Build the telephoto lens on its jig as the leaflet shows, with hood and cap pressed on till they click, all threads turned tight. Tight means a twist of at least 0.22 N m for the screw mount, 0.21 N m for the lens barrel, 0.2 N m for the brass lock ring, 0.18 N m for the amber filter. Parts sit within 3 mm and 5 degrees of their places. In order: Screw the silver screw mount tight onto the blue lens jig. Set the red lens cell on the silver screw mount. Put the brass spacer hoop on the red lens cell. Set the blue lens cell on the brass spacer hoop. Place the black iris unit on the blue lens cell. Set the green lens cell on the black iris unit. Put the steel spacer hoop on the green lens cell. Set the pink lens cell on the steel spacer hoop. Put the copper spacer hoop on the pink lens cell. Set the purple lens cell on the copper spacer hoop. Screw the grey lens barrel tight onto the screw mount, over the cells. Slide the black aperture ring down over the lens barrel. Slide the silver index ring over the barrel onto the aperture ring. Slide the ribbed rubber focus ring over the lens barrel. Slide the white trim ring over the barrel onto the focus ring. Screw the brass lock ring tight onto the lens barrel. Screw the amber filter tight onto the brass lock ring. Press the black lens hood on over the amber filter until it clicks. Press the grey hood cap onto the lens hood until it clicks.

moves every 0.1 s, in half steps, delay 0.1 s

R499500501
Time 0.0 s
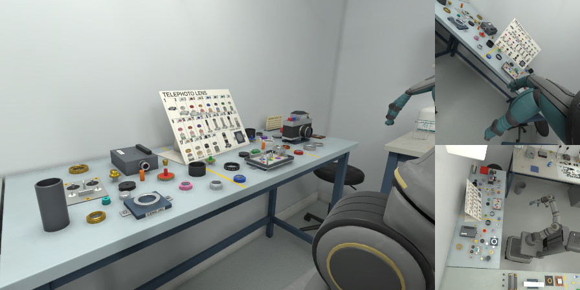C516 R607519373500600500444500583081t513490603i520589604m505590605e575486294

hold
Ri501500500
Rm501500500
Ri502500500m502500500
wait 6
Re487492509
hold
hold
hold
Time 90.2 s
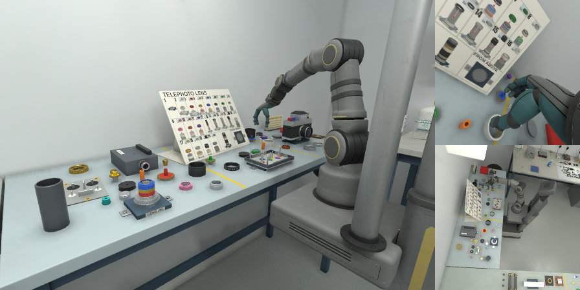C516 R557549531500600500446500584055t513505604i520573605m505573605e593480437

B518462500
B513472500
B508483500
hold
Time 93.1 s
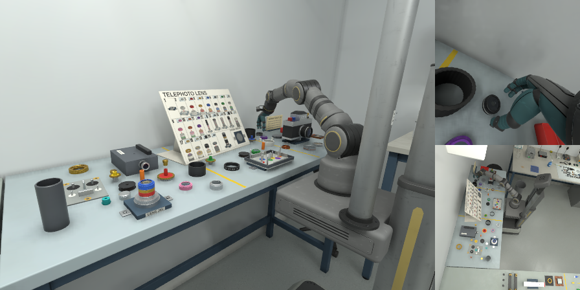C516 R566567587500600500483500599055t513505604i520573605m505573605e588509485

R494536500
R497526500
R499512501
R500506500
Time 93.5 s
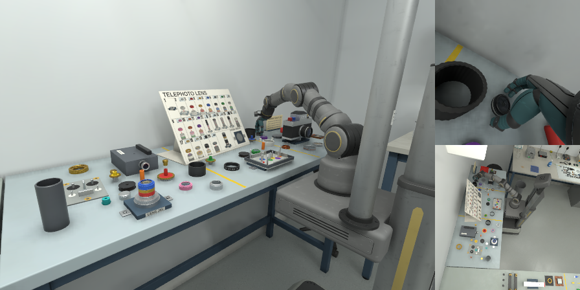C516 R564573587500600500483500599055t513505604i520573605m505573605e587512486

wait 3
R500498500
hold
hold
R501498499
hold
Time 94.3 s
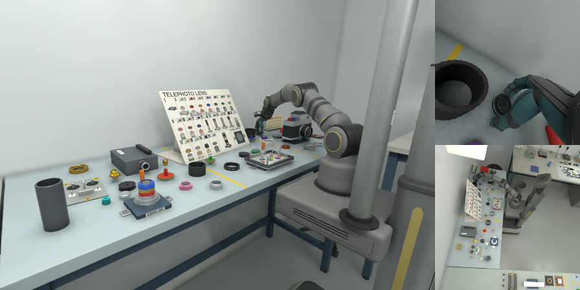C516 R564574587500600500483500599055t513505604i520573605m505573605e587512486

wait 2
Rt500504500i500497500m500497501
Rt500506500i500495500m500495501
Rt500506500
Rt500505500i500495500m500495500
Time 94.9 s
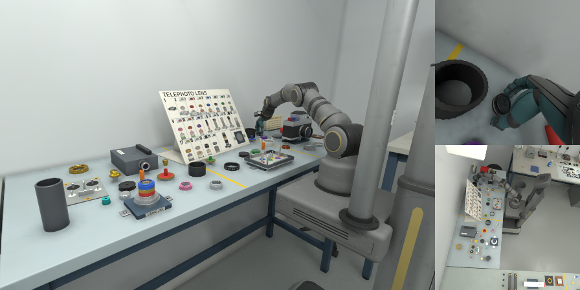C516 R564573587500600500483500599048t513509604i520570605m505569606e587511486

Rt500504500i500495500m500495500
Rt500504500i500495500m500494500
Rt500504500i500495500m500494500
Rt500504500i500495500m500494500
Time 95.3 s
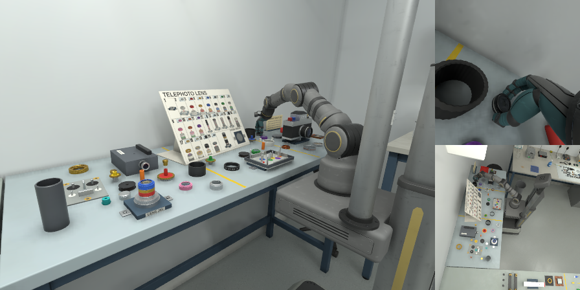C516 R564574587500600500483500599039t513513604i520565605m505564606e587511486

Rt500499500i500494500m500500499
Rt500503500i500499500m500498499
Rt500509499i499498499m500496498
Rt501514498i499496499m500494499
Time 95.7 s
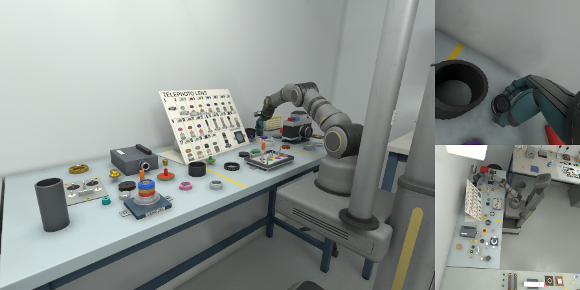C516 R564573587500600500483500599037t513513605i521561606m505562605e587511486

R500494500t501510498i499496499m500495499
R500474500500498500500t501510498i499495499m500494498
R500448497500496500500m500494498
R498422483500492500500
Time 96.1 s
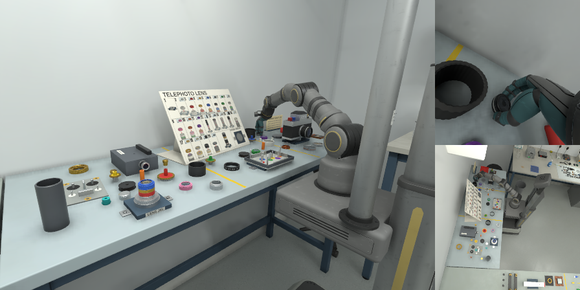C516 R564571586500600500482500598034t513515604i520562605m505561605e587510485

R495406464500486500500
R490408433500482500500
R488424403500478500500
R483448377499476501500
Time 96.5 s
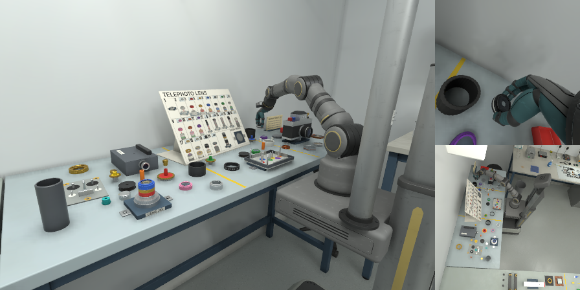C516 R563557580500600501475499597034t513515604i520562605m505561605e589498477

R481468366497476500500t500512498i500494499m500494498
R478484360497476500500t500514498m500493498
R476494360499476499500
R468498361499476499500i499494499
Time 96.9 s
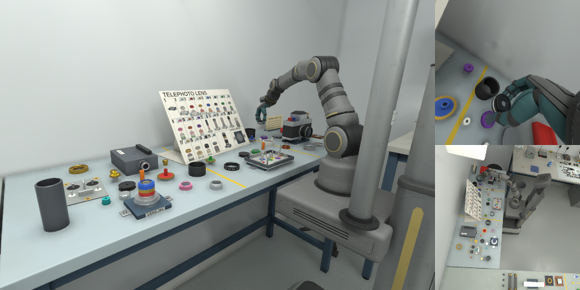C516 R561552561500600501463499593034t513515604i520561605m505561605e593487464

R460500364499476499500
R450502367497476500500
R440502371497478500500
R431502376497478500500
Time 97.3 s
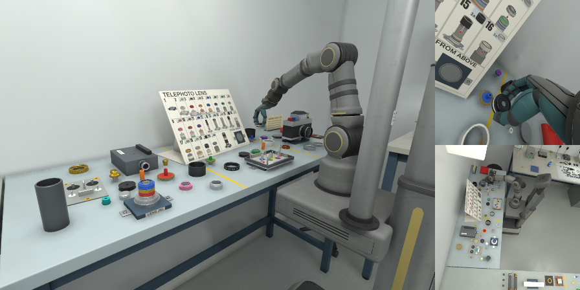C516 R554551538500600501451499587034t513515604i520561605m505561605e597480447

R422500382499476501500
R416500390499476501500
R409500394500476500500
R404500398499476499500
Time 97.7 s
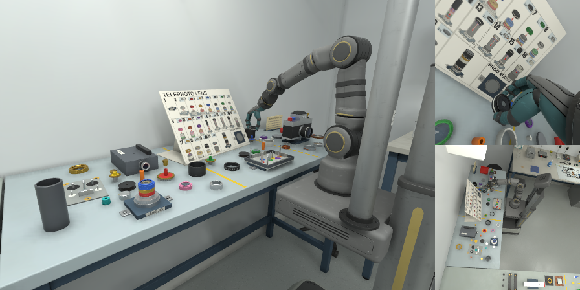C516 R540552516500600500438499579034t513515604i520561605m505561605e600478435

R400500399499476499500
R402500398497476500500
R406500396499476501500
R412500391499476501500
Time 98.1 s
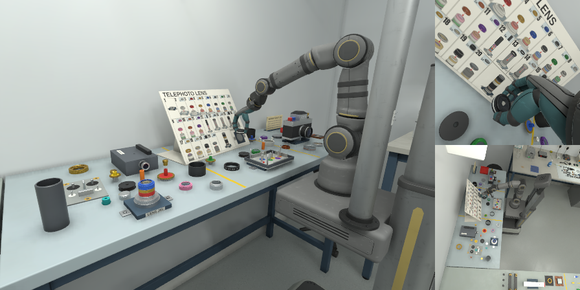C516 R526552501501600500429500571034t513515604i520561605m505561605e599478433

R419500387500478500500
R426500380500478500500t502514497
R435500375500476500500
R444500373499476501500
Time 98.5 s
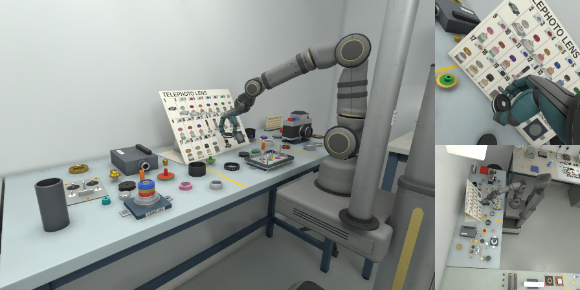C516 R512552482501600501421500561034t513515604i520561605m505561605e598478432

R452500370499476501500
R460500366499476501500
R465498364499476501500
R468498364500476500500
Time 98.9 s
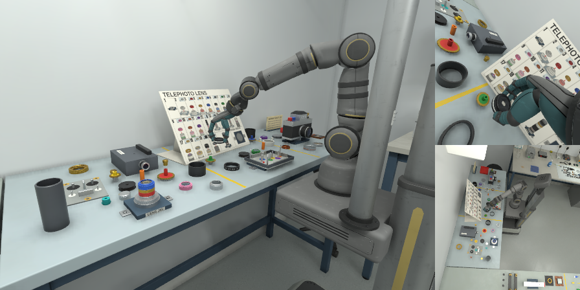C516 R503552460500600500413500550034t514515604i520562605m505561605e598478430

R467498365500476500500
R461500368500476500500
R454500369497478500500
R445500371497478500500
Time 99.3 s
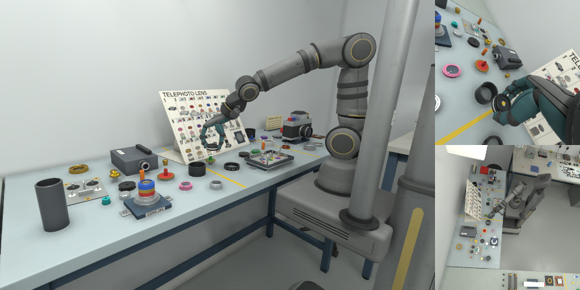C516 R497552437500600501407500537034t514515604i520562605m505561605e596478429

R438500375499476501500
R431500379499476501500
R422498384499476501500
R416498390499476501500
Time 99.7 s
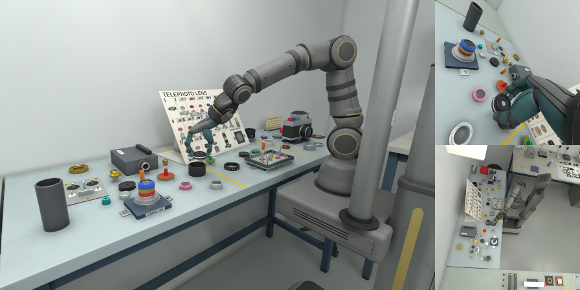C516 R487552416500600500403500524034t514515604i520562605m505561605e585480434

R410500395500476500500
R407500401500476500500
R404500406499478501500
R412500418499480501500
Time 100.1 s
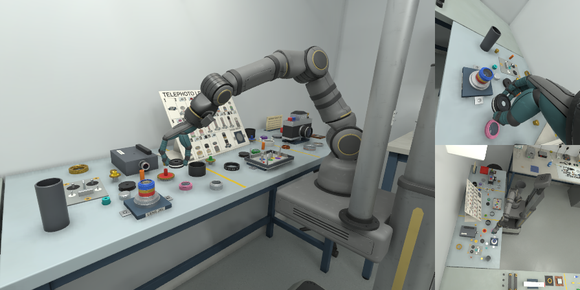C516 R471552395501600500400501509034t514515604i520562605m505561605e562492433

R425500433500484503500
R451500458500488503500
R476498479t500514498i499493499
hold
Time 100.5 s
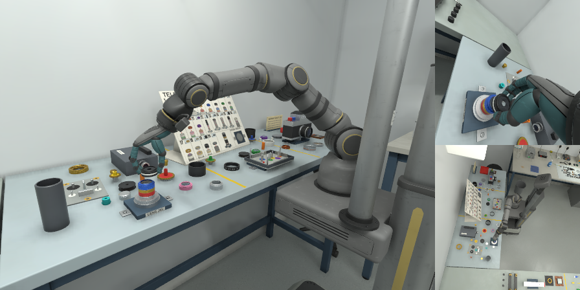C516 R460552385501600500400501501034t514515604i520562605m505561605e553501428

hold
hold
hold
hold
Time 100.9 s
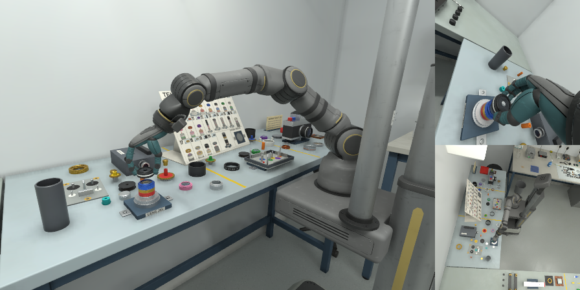C516 R458552384500600500400500500034t513515605i520561605m505561605e553502427

R501498504
hold
R501500504
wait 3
R501508504
R501518504
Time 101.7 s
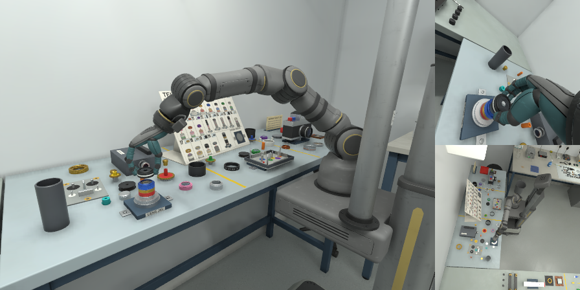C516 R458552384500600500400500500034t513515605i520561605m505561605e553502427

R500524506
R500522503499500501500
R500520503
R501516501
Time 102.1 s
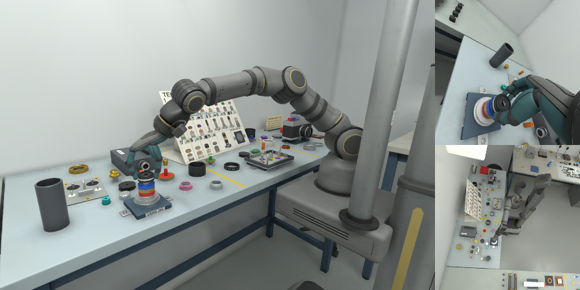C516 R458555385500600500400500500034t513515605i520561605m505561605e552502428

R501512501
hold
R501502501
hold
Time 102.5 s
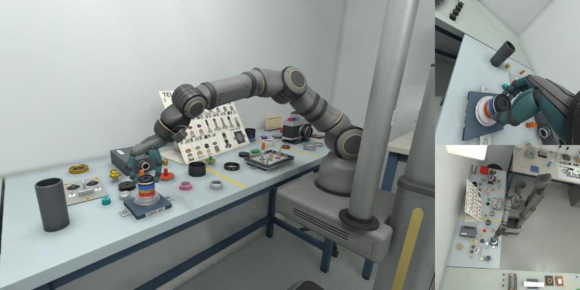C516 R458558385499600499400499500034t513515605i520561605m505561605e552502428

hold
Rt501507499i499497500m500496500
Rt501500500i500499500m500499500
Rt500499500i500501500m500501500
Rt500498500i500502500m500502500
Rt500498500i500503500m500503500
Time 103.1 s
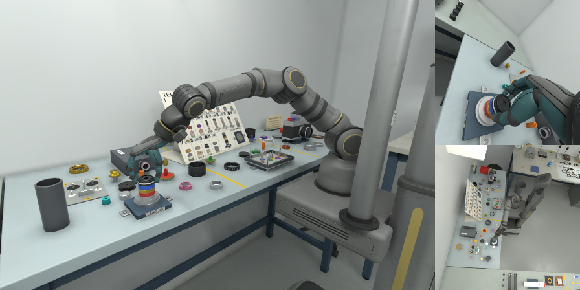C516 R458558385499600500400499500037t513513605i520562606m505562605e552502428

Rt500498500i500503500m500503500
Rt500493500i500508500m500508500
Rt500493500i500509500m500509500
hold
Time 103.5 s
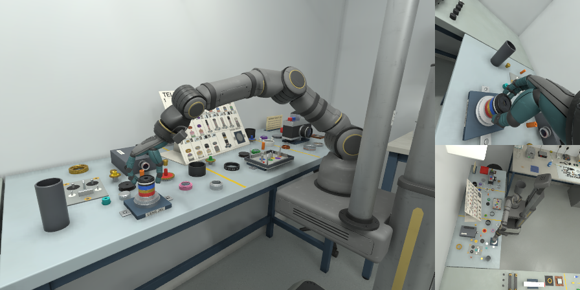C516 R458558385499600500400499500050t513508605i520570606m505570605e552502428

hold
Rt500499500
hold
R501486501
R501464501
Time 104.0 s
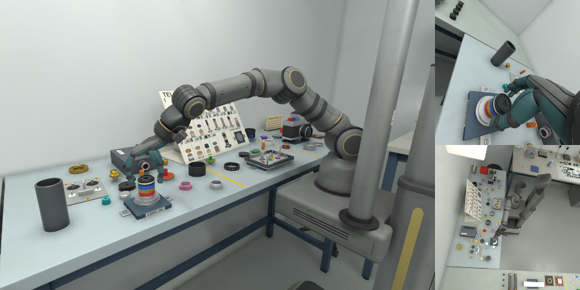C516 R458558385499600500400499500056t513505605i520573606m505573605e552502428

R515446513
R538442530e535460530
R567450553
R589468571
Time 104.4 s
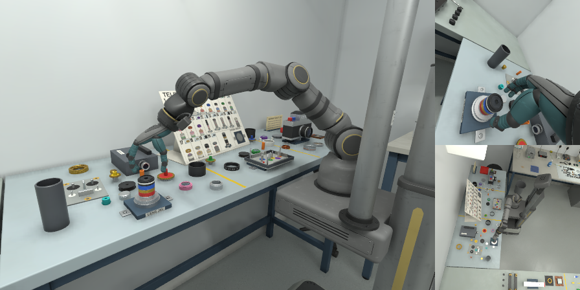C516 R463549388499600499400499500056t513505605i520573606m505573605e558496432

R604482581
R608494589
R606500596
R597502604
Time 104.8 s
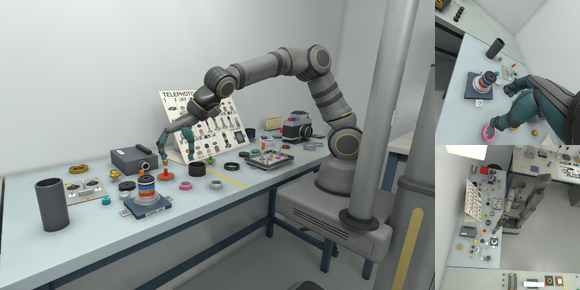C516 R480547402498600499400498499056t513505605i520573606m505573605e577483437

R585502612
R572502621502500496500
R556502630
R542500635
